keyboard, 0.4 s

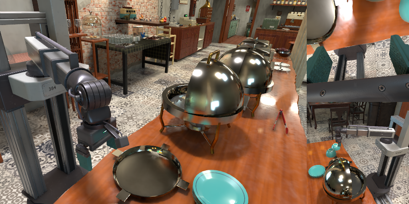R -135 386 442, 0 100 0, -51 0 -86, 94. Camera 1375, 2 44 90, 100 -5 0

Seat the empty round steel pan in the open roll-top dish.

> w10 x8
